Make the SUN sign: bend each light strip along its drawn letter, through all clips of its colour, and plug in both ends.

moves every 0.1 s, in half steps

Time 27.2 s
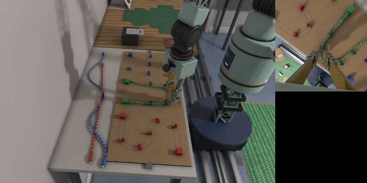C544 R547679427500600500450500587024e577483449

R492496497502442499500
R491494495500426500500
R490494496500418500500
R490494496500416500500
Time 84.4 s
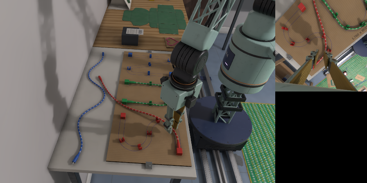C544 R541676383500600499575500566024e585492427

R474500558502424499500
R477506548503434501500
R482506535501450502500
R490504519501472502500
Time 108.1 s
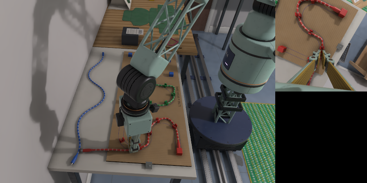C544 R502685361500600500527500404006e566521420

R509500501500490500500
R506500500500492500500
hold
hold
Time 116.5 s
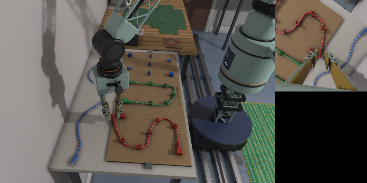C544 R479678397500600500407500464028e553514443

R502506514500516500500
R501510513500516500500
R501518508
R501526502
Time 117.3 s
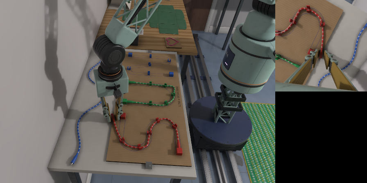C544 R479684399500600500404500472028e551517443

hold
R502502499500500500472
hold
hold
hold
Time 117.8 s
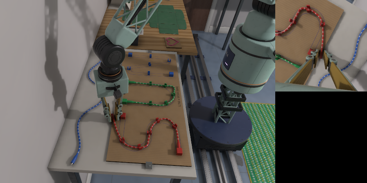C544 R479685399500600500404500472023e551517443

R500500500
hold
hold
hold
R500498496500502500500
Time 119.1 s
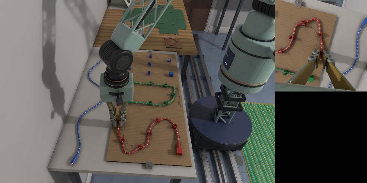C544 R486684391499600500400499496011e555515438

R526500494499516498500
R516500496499510498500
R508500499
hold
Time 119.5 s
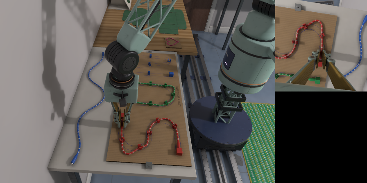C544 R490684390499600500400499504011e557514437

hold
hold
R500500504
R500500511
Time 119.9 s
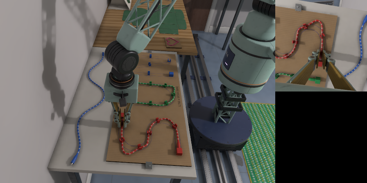C544 R490684390500600500400500504011e557514437

R501500513
R502500514
R502498516
R502498521
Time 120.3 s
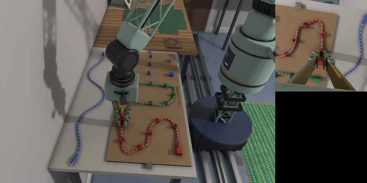C544 R490684392499600499400499504011e557513439

R503498523
R503498523
R503498518
hold
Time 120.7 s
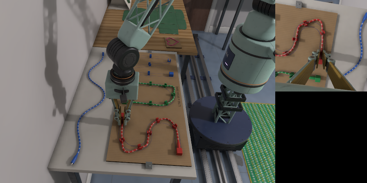C544 R490684393499600498400499504011e557512440

R503498507
R502498499
R501498497
hold
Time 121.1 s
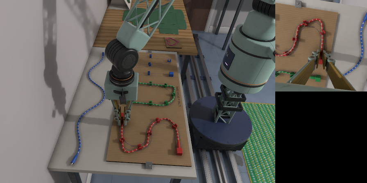C544 R490684393500600500400500504011e556513439

R501498502
hold
R501498502502500499512
hold
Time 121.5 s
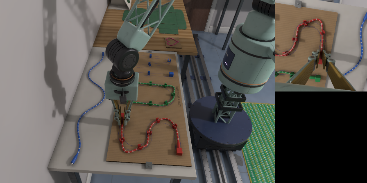C544 R490684393500600499400500504011e557513439

hold
hold
R500498500
R500484500
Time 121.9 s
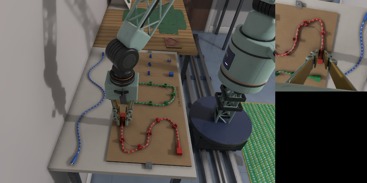C544 R490684393500600500400500504023e557513439

R499468503500504500505
R493462520500516500500
R488468544502532499500
R477470576499552498500
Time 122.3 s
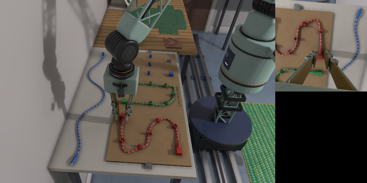C544 R489677397499600500401499515028e558508443

R472466600499566498500
R468468617499574498500
R468476617502576499500
R468482617502576499500
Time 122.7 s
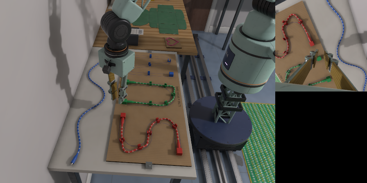C544 R483671419500600499421501561028e555500457

R466486618502576499500
R467488619502576499500
R467492619504576498500
R467494619504574498500
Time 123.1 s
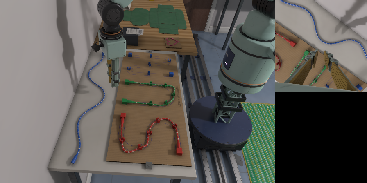C544 R477669441500600499459501591028e551497473

R467496619504574498500
R467498619503576501500
R466502618503576501500
R468504617503574501500
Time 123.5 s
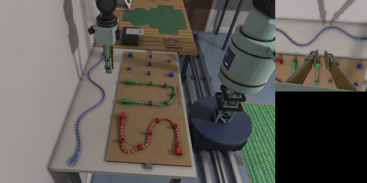C544 R469668468500600499519501598028e546496488

R467504619502574499500
R467506619502576499500
R467510619504576500500
R468516617504576500500
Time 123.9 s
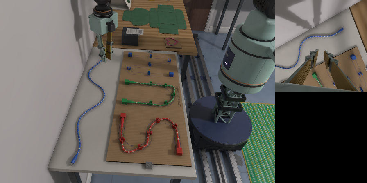C544 R463669490501600498562501579028e542499503

R468518617503574501500
R466524618503574501500
R468528612503574501500
R476534590503560501500
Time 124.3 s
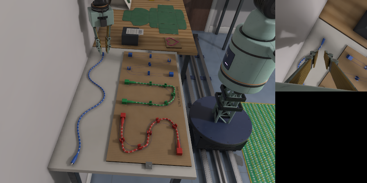C544 R456674517501600499596499529028e537505518

R483530563503544501500
R492518529503524503500
R497506508
hold
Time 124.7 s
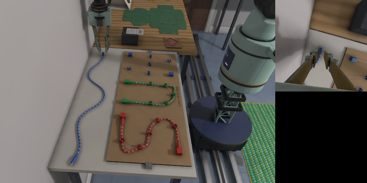C544 R453678525501600499600499508028e535508523

R499498498503498501500
hold
R500502500
R496514502
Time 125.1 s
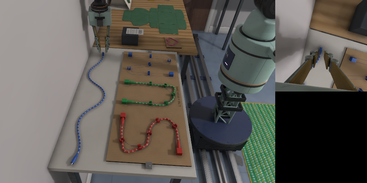C544 R453678525500600500600500509028e535508523

R494528502
R496532502
R500528500
R502522499
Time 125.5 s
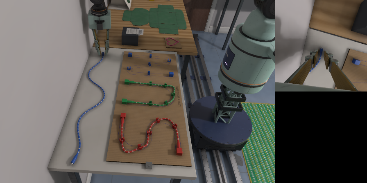C544 R453683526500600500600500509028e532512523

R500522500
R500512500
R498506501500500500472
hold
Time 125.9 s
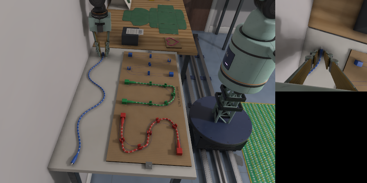C544 R453686526500600500600500509028e531514523

hold
hold
hold
hold
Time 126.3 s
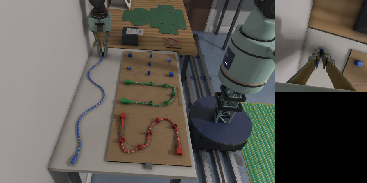C544 R452687526500600500600500509011e531514523

R500496500
R500478500
R502458499500498500500
R511444500500486500500
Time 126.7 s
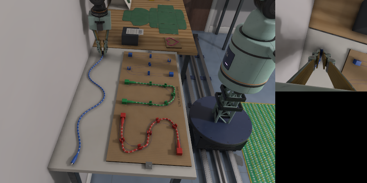C544 R453682526500600500600500510011e533511523

R522442500500472500500
R543430500499454498500
R565418500501442497500
R588422499501436497500
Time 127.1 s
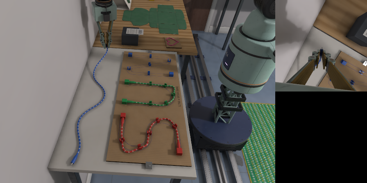C544 R461668526499600500592501538011e542497523

R602440497500434496500
R613466497500434494500
R616488498500434494500
R616516498500434494500
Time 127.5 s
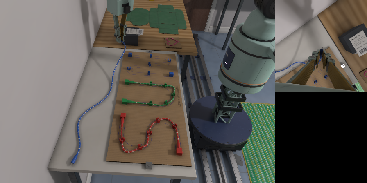C544 R480660525498600500569501572011e556481522

R611536498500434496500
R601562498500432496500
R586576499500434496500
R558576500500448496500
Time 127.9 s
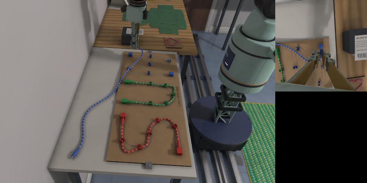C544 R501669525498600500527501596011e557480523

R532562500500462496500
R513546499501480497500
R499536498
R496524500
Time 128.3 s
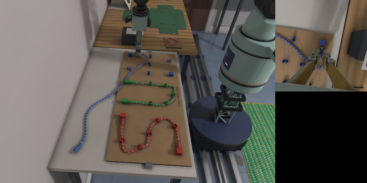C544 R507681524500600500505500600011e550487523

R498518501
R500510500
hold
R500500500500498500500
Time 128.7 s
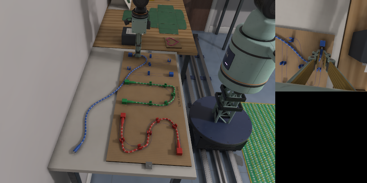C544 R507684524500600500505500600011e549489523

hold
hold
R494500500
R489500500
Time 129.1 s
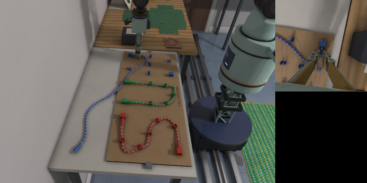C544 R507684525500600500504500600011e549489523

R487500501
R487500501
R486498502
R483500500
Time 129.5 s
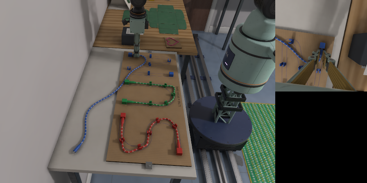C544 R505684525501600500504500600011e548490523

R481500501
R478500500
R483500500
R486500502
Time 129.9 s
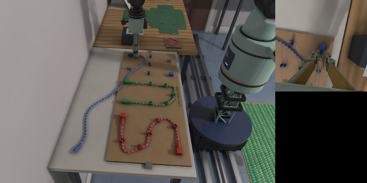C544 R503684525502600500504500600011e547491523

R494500500
R503500501
R504500500
hold
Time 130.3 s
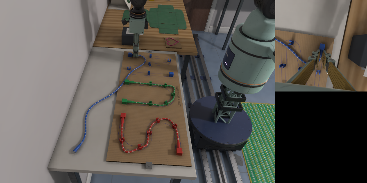C544 R503684525499600500504500600011e548490523

hold
R504498500499500498512
R504498500500500500500
hold
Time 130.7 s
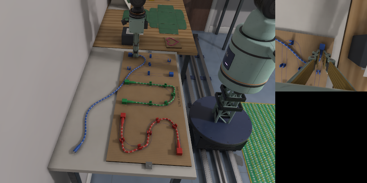C544 R503684525500600500504500600011e548490523

hold
hold
hold
R500492500
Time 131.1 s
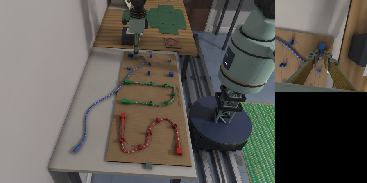C544 R504684525500600500504500600023e548490523

R500474500
R501468497500510500500
R505478491500526500500
R508492484500546500500
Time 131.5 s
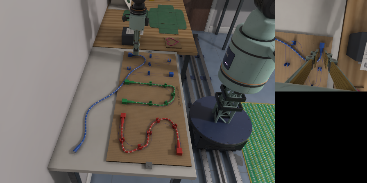C544 R504679524500600500512500599023e551486522

R511494478500564500500
R513492473500576500500
R515494472500580500500
R515496472500580500500
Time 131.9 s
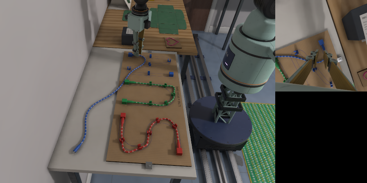C544 R507678519500600500559500581023e553484519

R513494473500580500500
R513496473497580499500
R514496471497580499500
R515498472499580498500
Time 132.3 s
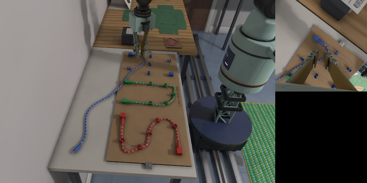C544 R509677514500600500591500542023e554483515

R515500472500580500500
R515502472500580500500
R515502472498580501500
R515502472497580499500
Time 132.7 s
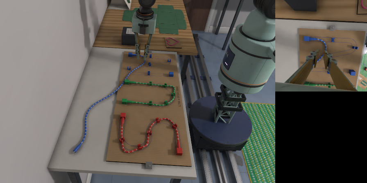C544 R513677508500600501598500479023e555482510

R513504479497568499500
R508506484500550500500
R504504490500528500500
hold
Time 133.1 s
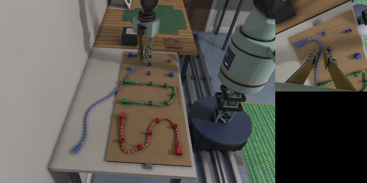C544 R515678504500600501583501444023e555482507

hold
hold
R501516502
R501530502500502500500
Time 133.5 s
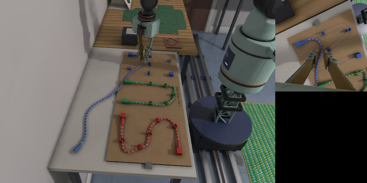C544 R515679504500600500583500444023e555483507

R500536500
R500526500
R500516500
R500508500500500500477
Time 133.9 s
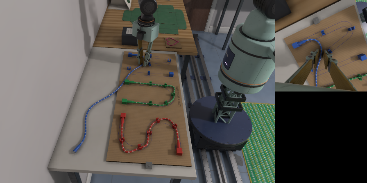C544 R515685504500600500582500443023e551487507

R500502500
hold
hold
hold
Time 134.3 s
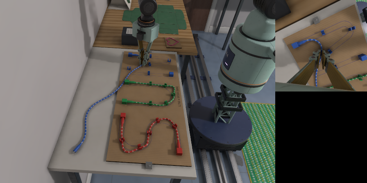C544 R515685504500600500582500443006e550488507

hold
R500496500
R500484500
R502470499500498500500
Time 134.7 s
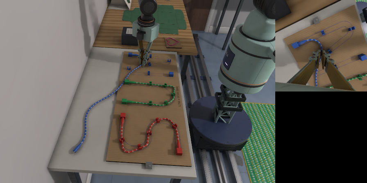C544 R515684504500600500582500443006e551487507

R507472501500484500500
R512484504500468500500
R520496507499450498500
R527498508499436498500
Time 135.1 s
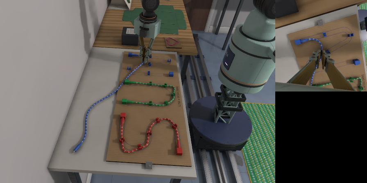C544 R517680505500600500592500462006e554483508

R529500512500428500500
R529500514500428500500
R529500518501426497500
R528500521501426497500
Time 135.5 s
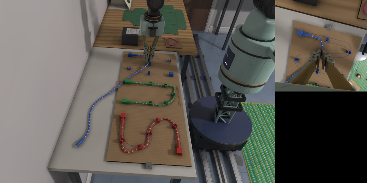C544 R523680508500600500599500513006e556482510

R526500522501426497500
R525500524502426499500
R521500526500426500500
R520498528500426500500
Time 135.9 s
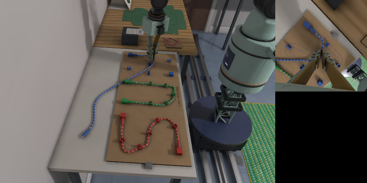C544 R528680512500600500579500561006e557481514

R519500531500426500500
R517500532502426499500
R514500533502426499500
R512500534502428499500
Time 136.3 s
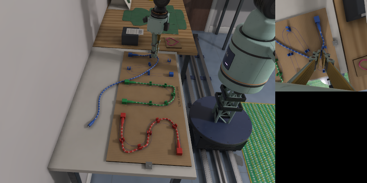C544 R532680519500600500537500593006e557480519

R508500529502440499500
R504502520502456499500
R502510510502476499500
R500520504
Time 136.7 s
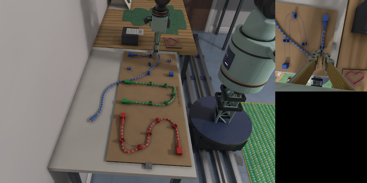C544 R534680523501600500505500600006e557480522

R500524500
R500522500499500503514
R498514501
hold
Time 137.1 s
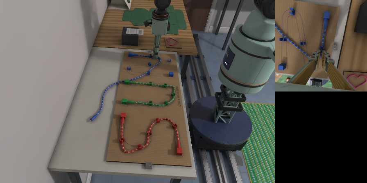C544 R534684523500600500504500600008e554484523

hold
R500498500500500500503
R500482500
R500464500500498500500
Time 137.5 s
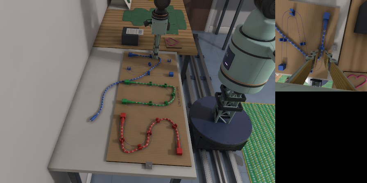C544 R534683524500600500504500600023e555483523

R499466498500484500500
R496484500500464500500
R491496499500442500500
R489496500500426500503
